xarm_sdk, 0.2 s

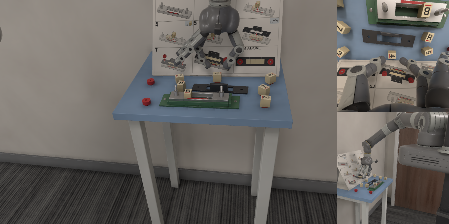R 683 -243 70, -2 4 -100, -21 98 5, 36, tips 0 -31 176, 30 122 159, 0 29 179, -30 125 157. Base. Camera -114 -489 477, 72 40 -57, 42 -90 -11
arm.set_servo_cartesian([683.1, -243.1, 70.4, 177.3, -0.3, -168.0])
arm.set_gripper_position(203)
arm.move_thumb(0.0, -30.8, 175.9)
arm.move_index(30.3, 122.4, 159.1)
arm.move_middle(0.0, 28.8, 178.5)
arm.move_ring(-30.3, 124.9, 156.8)
base.move(0.0, 0.0, 0.0)

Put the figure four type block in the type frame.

arm.set_servo_cartesian([683.0, -243.5, 70.3, 177.6, -0.1, -168.1])
arm.set_gripper_position(202)
arm.move_thumb(0.0, -30.6, 175.9)
arm.move_index(30.3, 124.9, 156.7)
arm.move_middle(0.0, 28.9, 178.5)
arm.move_ring(-30.3, 124.9, 157.0)
base.move(0.1, 0.0, 0.0)
